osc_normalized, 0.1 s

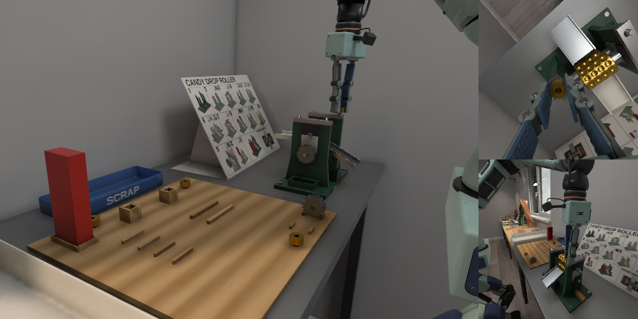R 366 -395 208, -1 1 -100, 40 92 0, 23. Base. Camera 150 548 312, 47 -84 -28, -87 -49 3

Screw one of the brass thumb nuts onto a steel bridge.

[0.000, 0.000, 0.000, 0.006, 0.001, -0.005, 0.82, 0.000, 0.000, 0.000]
